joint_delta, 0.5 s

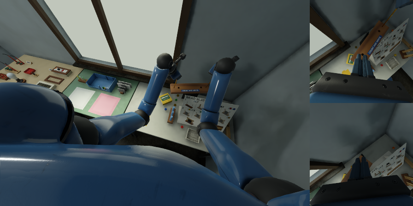R joints -5 33 104 -15 -101 -155, 682 -223 474, 58 -20 -79, -44 -89 -10, 6. L joints -16 29 112 12 -106 155, 607 15 471, 47 -34 -81, -72 -69 -12, 6. Torso joints 845. Base. Camera 96 18 974, 48 14 -87, 29 -96 0

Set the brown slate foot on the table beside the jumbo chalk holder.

R472412627472482541494 L506424606509493466494 B500500500
